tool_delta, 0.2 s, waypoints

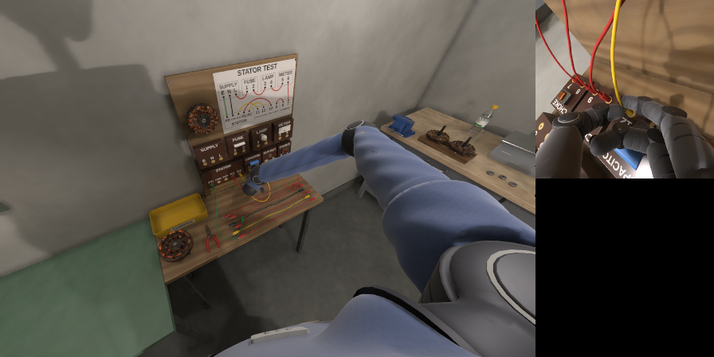R -49 811 853, 13 42 90, -88 46 -9, 0, tips 0 -12 167, 15 4 172, -15 -25 120. Base. Head -20 45. Camera 931, 0 72 70, 100 0 0

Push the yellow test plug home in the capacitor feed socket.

R500500500t500510494i500484490m500500500 B500500500
